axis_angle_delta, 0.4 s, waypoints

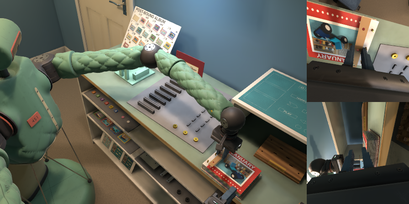R 1020 -182 882, 59 81 0, 13 -9 -99, 22. L 979 -17 891, 0 0 -100, -81 58 0, 19. Base. Camera 822 -704 1758, -14 73 -67, 98 20 1

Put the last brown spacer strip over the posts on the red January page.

right position: 0.0 0.0 0.0
left position: 0.0 0.2 0.0; rotation: 0.90 0.43 -0.04 0.1; gripper: 0.0
base: 0.0 0.0 0.0
